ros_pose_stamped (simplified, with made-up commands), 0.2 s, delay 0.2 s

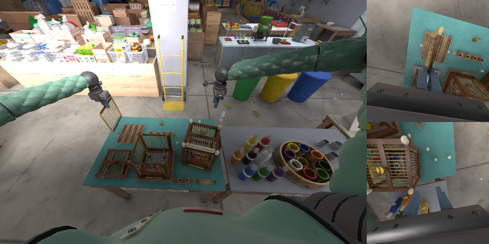R 731 -290 1152, 0 0 -100, 99 -15 0, 40. L 850 450 1099, 1 0 -100, -15 -99 0, 5. Base. Head -7 49. Camera 144 -8 1679, 65 -8 -76, -12 -99 0
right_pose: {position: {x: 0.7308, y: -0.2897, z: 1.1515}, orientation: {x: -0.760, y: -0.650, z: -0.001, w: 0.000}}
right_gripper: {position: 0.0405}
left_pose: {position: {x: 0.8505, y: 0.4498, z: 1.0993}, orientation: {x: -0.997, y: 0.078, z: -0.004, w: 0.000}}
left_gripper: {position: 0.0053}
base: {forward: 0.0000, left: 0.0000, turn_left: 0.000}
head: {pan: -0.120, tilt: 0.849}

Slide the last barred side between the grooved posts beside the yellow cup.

right_pose: {position: {x: 0.7313, y: -0.2897, z: 1.1513}, orientation: {x: -0.760, y: -0.650, z: -0.001, w: 0.001}}
left_pose: {position: {x: 0.8011, y: 0.3868, z: 1.1835}, orientation: {x: -0.997, y: 0.078, z: -0.002, w: -0.001}}
left_gripper: {position: 0.0003}
head: {pan: -0.117, tilt: 0.849}
